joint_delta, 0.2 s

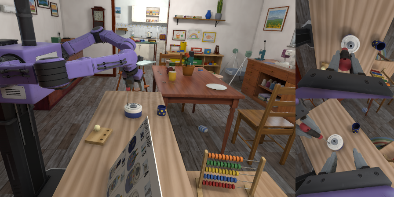R joints 99 28 86 86 88 68 -33, 580 22 1013, 19 53 -82, 94 -34 0, 50. L joints 123 38 61 98 85 96 112, 514 163 998, 0 0 -100, 100 0 0, 31. Torso joints 716. Base. Camera 643 -925 1328, 0 93 -37, 100 2 5

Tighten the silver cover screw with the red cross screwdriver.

R499498500495501501497500 L488499495500499484387490
